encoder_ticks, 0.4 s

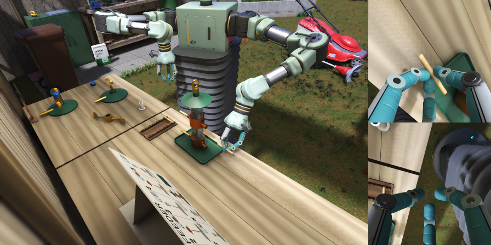R joints 102 28 -98 142 -115 96 116, 298 -97 160, 0 0 -100, -84 54 0, 18, tips 0 -17 147, 15 9 147, -14 8 146. L joints 89 61 -112 107 -132 51 23, 554 319 49, 48 -15 -87, 79 -36 50, 4, tips 0 15 147, 6 -4 146, -6 -4 146. Torso joints 394. Base. Camera 1158 498 663, -68 -41 -61, -47 88 -7
3205,2370,930,3660,739,3144,3369,18,0,-17,147,15,9,147,-14,8,146,3059,2739,773,3262,541,2627,2309,4,0,15,147,6,-4,146,-6,-4,146,394,0,0,2048

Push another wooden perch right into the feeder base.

3205,2369,931,3662,739,3144,3372,18,0,-17,147,14,9,147,-14,8,146,3013,2681,802,3210,499,2599,2361,0,0,6,142,-4,2,140,3,2,139,394,0,0,2048
